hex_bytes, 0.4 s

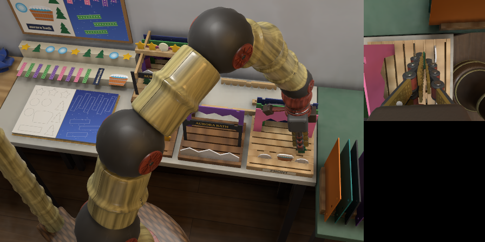R 288 1089 698, 19 98 -3, -18 0 -98, 2. Base. Camera 1172, -5 81 59, 100 6 0

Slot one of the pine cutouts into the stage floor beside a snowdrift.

7F4805823800800800FFF800800800
